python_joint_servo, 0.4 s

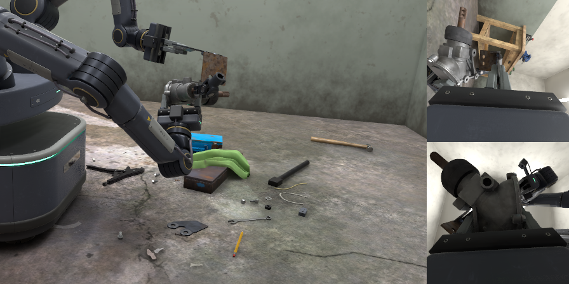R joints 17 103 27 53 -110 -101 18, 528 41 396, -3 68 73, -97 15 -17, 77. L joints -5 38 -19 130 -45 -74 -80, 514 119 498, 83 -55 -6, 14 10 99, 3. Torso joints 11. Camera 612 -1168 612, 1 96 -28, 100 2 9
right.servo_j([0.299, 1.806, 0.474, 0.922, -1.926, -1.763, 0.309])
right.gripper.move(0.077)
left.servo_j([-0.083, 0.667, -0.332, 2.272, -0.783, -1.296, -1.394])
left.gripper.move(0.003)
torso.move(0.011)

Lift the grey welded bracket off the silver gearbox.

right.servo_j([0.311, 1.791, 0.472, 0.953, -1.910, -1.747, 0.326])
right.gripper.move(0.067)
left.servo_j([-0.247, 0.436, -0.357, 2.284, -0.557, -0.924, -1.406])
left.gripper.move(0.000)
